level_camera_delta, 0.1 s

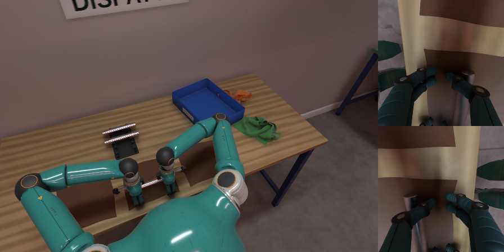R -83 960 530, 0 100 0, 39 0 -92, 18, tips 0 -18 145, 12 17 146, -12 17 146. L -216 959 477, 0 100 -1, -39 0 92, 17, tips 0 18 145, 12 -16 147, -12 -16 147. Base. Camera 977, 1 72 69, 100 -1 0

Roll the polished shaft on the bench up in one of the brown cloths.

R500502500500500500492t500505500i500496500m500495500 L499501501500500500492t500495500i500505500m500505500
